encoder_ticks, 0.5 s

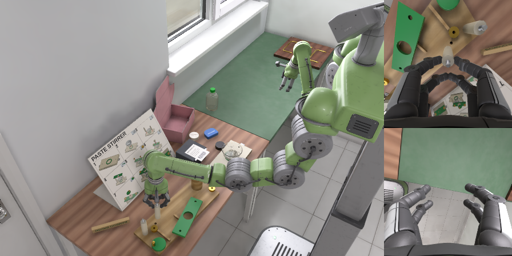R joints 45 -15 56 92 62 -149 89, 386 -499 270, 24 -24 -94, 27 -91 30, 66, tips 19 -41 147, 18 41 147, -18 41 147, -18 -41 146. L joints 24 13 44 43 140 120 -26, 553 407 123, 4 1 -100, 78 63 4, 18, tips 18 16 146, 18 -17 146, -18 -5 142, -18 6 143. Torso joints 782. Base. Camera -28 1017 1275, 41 -62 -67, -83 -56 0
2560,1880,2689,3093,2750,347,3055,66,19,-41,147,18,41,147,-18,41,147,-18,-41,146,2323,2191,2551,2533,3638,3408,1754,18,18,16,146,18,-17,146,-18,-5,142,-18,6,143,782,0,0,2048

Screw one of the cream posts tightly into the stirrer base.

2560,1881,2688,3093,2749,348,3055,66,19,-41,146,18,41,147,-18,42,147,-18,-41,146,2190,1976,2620,2799,3644,3400,2100,3,18,0,139,18,7,136,-18,6,137,-18,-5,137,782,0,0,2048
